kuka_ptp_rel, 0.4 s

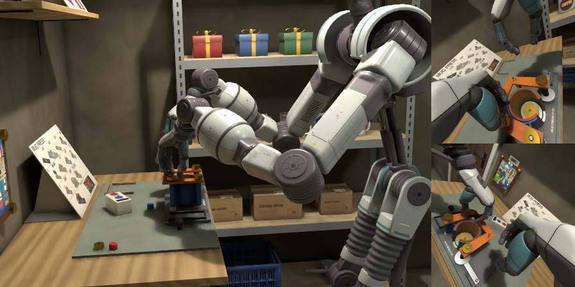R joints 33 26 -6 117 39 -94 -2, 639 -239 220, 0 0 -100, 90 43 0, 34, tips 21 30 153, 34 85 155, 9 85 154. L joints 54 22 -50 102 41 -75 11, 672 -60 154, 1 0 -100, -71 70 0, 30, tips 21 -33 153, 34 -83 155, 9 -84 154. Torso joints 546. Base. Camera 656 1652 623, -7 -97 -22, -100 8 -3

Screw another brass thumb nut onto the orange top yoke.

R: PTP_REL {A1 0.02, A2 0.00, A3 0.02, A4 -0.07, A5 0.02, A6 0.03, A7 -0.04}
R: GRIP(34.3)
L: PTP_REL {A1 1.00, A2 2.27, A3 1.98, A4 -3.41, A5 3.94, A6 1.90, A7 -4.75}
L: SET_thumb({thumb_x -0.9, thumb_y -0.3, thumb_z -0.8})
L: SET_middle({middle_x 0.0, middle_y -1.4, middle_z 0.3})
